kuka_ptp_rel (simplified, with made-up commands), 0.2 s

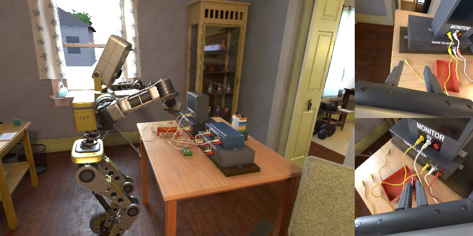R joints 117 20 -116 102 -93 34 38, 493 57 977, 41 51 -75, 78 -62 0, 10. L joints 110 97 -103 123 -100 49 15, 454 366 999, 74 -20 -64, -26 -96 0, 47. Torso joints 350. Base. Camera 27 -1261 1409, 33 89 -31, 94 -34 2

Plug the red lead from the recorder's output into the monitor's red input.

R: PTP_REL {A1 0.88, A2 -6.37, A3 -0.75, A4 -2.23, A5 -11.05, A6 6.03, A7 23.65}
R: GRIP(7.7)
L: PTP_REL {A1 -0.03, A2 -0.02, A3 -0.04, A4 0.03, A5 -0.09, A6 -0.05, A7 0.07}
